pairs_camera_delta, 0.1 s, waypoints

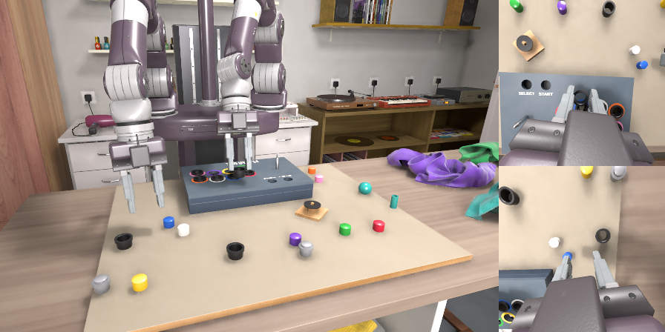R -199 71 612, 9 97 21, -91 16 -38, 42. L -23 -2 735, 5 100 -2, -99 5 -15, 30. Base. Camera 353, 0 -94 -34

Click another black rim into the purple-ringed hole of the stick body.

R: position x=-16 y=+15 z=-25 rotation rx=+0.1 ry=+6.2 rz=+3.4 | L: position x=+4 y=-16 z=+44 rotation rx=+0.6 ry=-5.1 rz=-1.9 grip=-29 | base forward=+0 left=+0 turn_left=+0.0
